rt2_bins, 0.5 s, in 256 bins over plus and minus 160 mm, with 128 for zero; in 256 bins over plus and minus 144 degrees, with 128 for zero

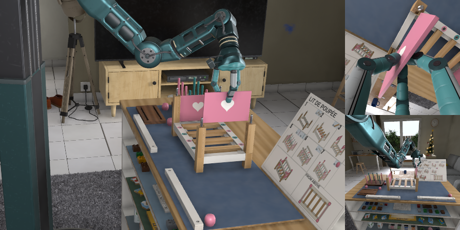R 586 -117 260, 1 -7 -100, -30 95 -7, 6, tips 0 -12 153, 9 5 151, -10 6 151. Base. Camera 466 -1671 795, -3 93 -36, 100 5 4

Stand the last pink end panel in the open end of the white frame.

0 130 121 123 128 128 128 255 128 128 128 128 128 128 128 128 128 128 128 128
